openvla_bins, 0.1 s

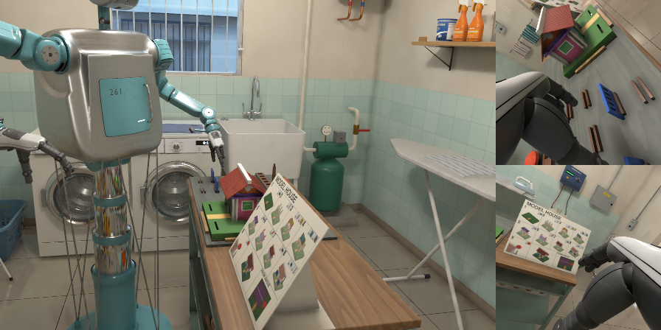R -479 22 1030, 30 84 46, 95 -21 -25, 96, tips 15 -12 123, 21 106 124, 4 106 125. L -136 -15 1948, 9 95 30, -44 -24 86, 61, tips 15 5 124, 15 -98 126, 6 -43 74. Base. Camera 1450, 4 -96 -27

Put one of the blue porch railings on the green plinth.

128 128 128 128 128 128 255 128 128 128 128 128 128 128 128 128 122 130 143 129 142 132 161 128 128 128 128 128 128 128 128 128 128 128 128
